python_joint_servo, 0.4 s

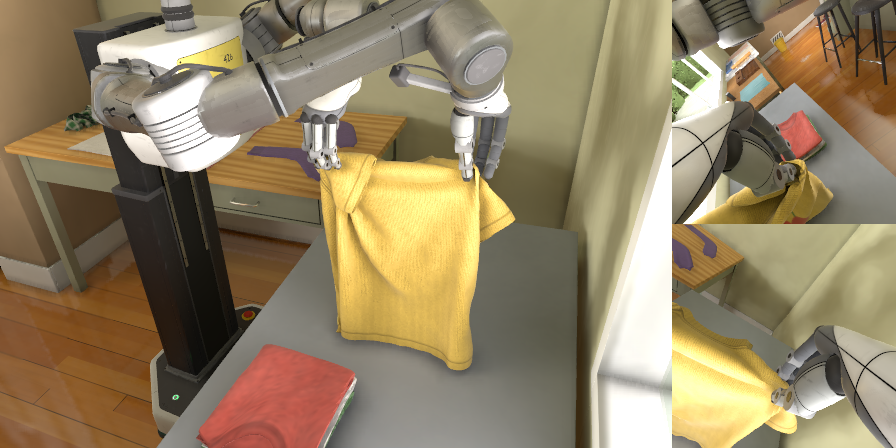R joints 88 53 -59 72 119 -81 -45, 724 -187 356, 0 0 -100, 8 100 0, 0, tips 17 43 134, 25 58 136, 7 60 136, -11 52 132. L joints 118 33 -89 110 112 -34 7, 481 -189 338, 0 0 -100, 0 100 0, 0, tips 18 -44 132, 24 -61 134, 6 -61 134, -11 -58 132. Torso joints 699. Base. Camera 861 -892 700, -39 75 -53, 90 43 -5
right.servo_j([1.529, 0.929, -1.023, 1.264, 2.084, -1.416, -0.780])
right.gripper.move(0.000)
right.move_thumb(0.017, 0.043, 0.134)
right.move_index(0.025, 0.058, 0.136)
right.move_middle(0.007, 0.060, 0.136)
right.move_ring(-0.011, 0.052, 0.132)
left.servo_j([2.064, 0.574, -1.559, 1.917, 1.957, -0.601, 0.127])
left.gripper.move(0.000)
left.move_thumb(0.018, -0.044, 0.132)
left.move_index(0.024, -0.061, 0.134)
left.move_middle(0.006, -0.061, 0.134)
left.move_ring(-0.011, -0.058, 0.132)
torso.move(0.699)
base.move(0.000, 0.000, 0.000)

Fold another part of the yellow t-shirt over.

right.servo_j([1.484, 0.846, -1.062, 1.346, 1.997, -1.271, -0.677])
right.move_thumb(0.018, 0.056, 0.130)
right.move_index(0.023, 0.049, 0.132)
right.move_middle(0.006, 0.053, 0.133)
right.move_ring(-0.011, 0.053, 0.132)
left.servo_j([2.014, 0.688, -1.672, 2.072, 1.848, -0.498, 0.140])
left.move_thumb(0.018, -0.052, 0.129)
left.move_index(0.024, -0.055, 0.132)
left.move_middle(0.006, -0.059, 0.133)
left.move_ring(-0.011, -0.058, 0.131)
torso.move(0.698)
